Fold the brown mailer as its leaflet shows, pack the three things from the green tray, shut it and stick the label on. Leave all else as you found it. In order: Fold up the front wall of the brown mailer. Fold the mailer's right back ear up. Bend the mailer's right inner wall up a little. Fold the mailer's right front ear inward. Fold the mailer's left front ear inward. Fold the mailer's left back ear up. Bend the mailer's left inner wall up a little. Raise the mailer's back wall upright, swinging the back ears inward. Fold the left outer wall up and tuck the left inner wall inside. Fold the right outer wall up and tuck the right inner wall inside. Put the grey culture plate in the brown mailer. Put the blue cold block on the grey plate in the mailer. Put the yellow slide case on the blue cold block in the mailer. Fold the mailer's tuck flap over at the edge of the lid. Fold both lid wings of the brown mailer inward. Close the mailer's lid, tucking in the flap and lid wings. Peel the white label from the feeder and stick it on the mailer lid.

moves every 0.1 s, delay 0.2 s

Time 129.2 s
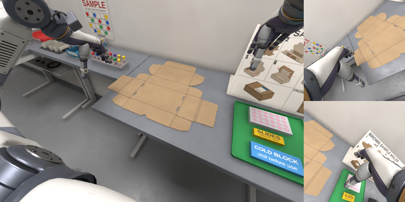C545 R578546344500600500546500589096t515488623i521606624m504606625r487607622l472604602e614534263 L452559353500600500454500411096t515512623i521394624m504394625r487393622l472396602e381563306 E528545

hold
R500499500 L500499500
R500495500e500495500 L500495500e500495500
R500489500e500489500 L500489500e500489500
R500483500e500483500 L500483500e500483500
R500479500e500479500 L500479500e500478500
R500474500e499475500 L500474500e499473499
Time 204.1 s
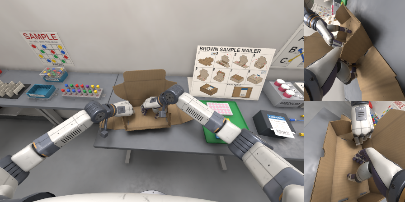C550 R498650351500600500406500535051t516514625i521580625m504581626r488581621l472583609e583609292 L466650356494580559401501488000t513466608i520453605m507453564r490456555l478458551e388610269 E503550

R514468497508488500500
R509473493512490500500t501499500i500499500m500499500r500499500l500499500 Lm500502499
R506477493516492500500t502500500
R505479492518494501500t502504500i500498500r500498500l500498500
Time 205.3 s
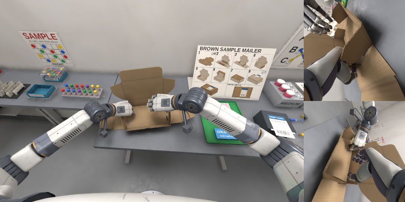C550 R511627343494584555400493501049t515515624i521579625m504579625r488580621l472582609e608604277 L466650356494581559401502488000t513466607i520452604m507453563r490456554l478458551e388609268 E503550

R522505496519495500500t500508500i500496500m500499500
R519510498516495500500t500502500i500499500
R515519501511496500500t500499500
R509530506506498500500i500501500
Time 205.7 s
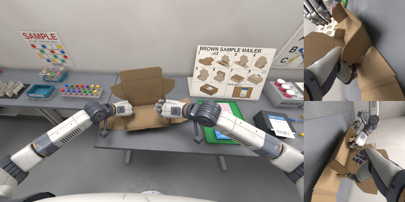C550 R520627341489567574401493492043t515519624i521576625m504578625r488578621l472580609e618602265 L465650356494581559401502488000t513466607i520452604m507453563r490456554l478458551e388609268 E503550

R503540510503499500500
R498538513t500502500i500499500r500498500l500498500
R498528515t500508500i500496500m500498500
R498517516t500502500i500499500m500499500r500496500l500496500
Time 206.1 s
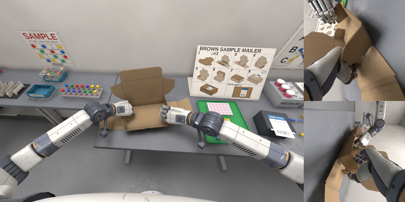C550 R522639343487560579401494488046t515517624i521577625m504578625r488578621l472580609e617604262 L465650356494581559401502488000t513466607i520452604m507453563r490456554l478458551e388609268 E503550

R499513516t501510498i500494499m500496499
R498512519t500501500i500497500m500496500r500496500l501496500
R498510524i500497500m500496500
R497508527t499499501i500498501m500496501r500497500l500497500
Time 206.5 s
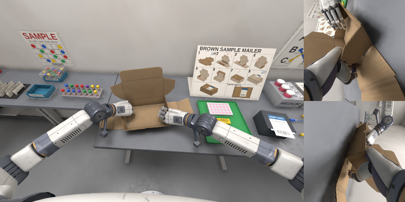C550 R522646349487560579401494488035t515524623i521573625m504575625r488574621l472576609e615604267 L466650356494581559401501488000t513466607i520453604m507453563r490456555l478458551e388609268 E503550

R498506527t500501500i500499500m501500500l500498500
R497507523t501510498i500495499m500498499r500497500l500497500
R499507520t500503500i500497500m500499500
R499507514t501510498i500494499m500496500
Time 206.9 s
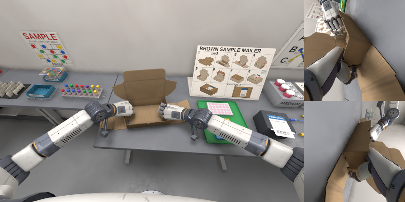C550 R521648358487561578401494488032t515524624i521570625m504572625r488571621l472573609e612601275 L466650356493580559401500488000t513467608i520453605m507453564r490456555l478458551e388610268 E503550

Rt499498500i500500501m500500501
Rt499496501i500501500m500498500
R500504502
Rt500501501i500495500m500495500r500496500l500495500
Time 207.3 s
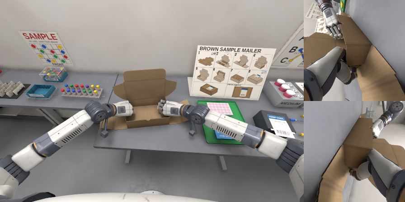C550 R521649362487561578401494488023t516531623i521566625m504570625r488569621l473571609e611600278 L466650356493580559401500488000t513467608i520453605m507453564r490456555l478458551e389610269 E503550

Ri500496500m500495500
Rt500505500i500495500m500495500r500496500l500495500
Rt500504500i500495500m500495500r500496500l500495500
Rt500504500i500495500m500495500r500496500l500495500
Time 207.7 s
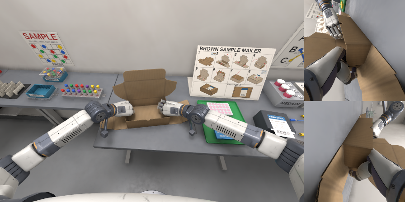C550 R520649362487561578401494488020t515529624i521564625m504565625r488566621l472567609e611600278 L466650356493580559401500488000t513467608i520453605m507453564r490456555l478458551e389610269 E503550

Rt500504500i500495500m500495500r500496500l500495500
Rt500504500i500495500m500495500r500496500l500495500
Rt500504500i500495500m500495500r500496500l500495500
Rt500504500i500495500m500495500r500496500l500495500
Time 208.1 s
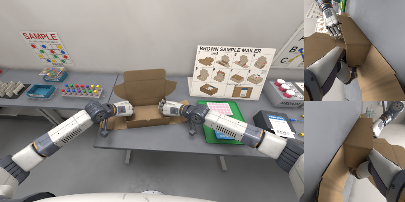C550 R520649362487561578401494488010t515534624i521558625m504559625r488561621l472561609e611600278 L466650356493580559401500488000t513467608i520453605m507453564r490456555l478458551e389610269 E503550

Rt500499500i500494500m500495500r500496500l500494500
Rt500501500i500497500m500497500r500495500l500495500
Rt501509497i500496498m500499499r500492500l501496500
Rt502521492i499491495m500497497
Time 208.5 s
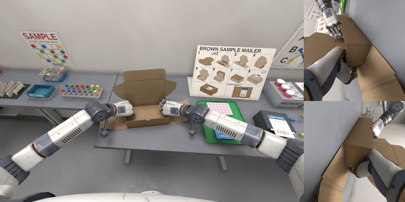C550 R520649362487561578401494488003t515535625i521553626m504553626r488556621l472555610e611600278 L466650356493580559401500488000t513467608i520453605m507453564r490456555l478458551e389610269 E503550

Rt504531486i499488493m501494496r500496498l501497499
Rr501495497l501496499
Rt503530486i499486493m500494497r501494497
Rt503528487m500493497r501495498
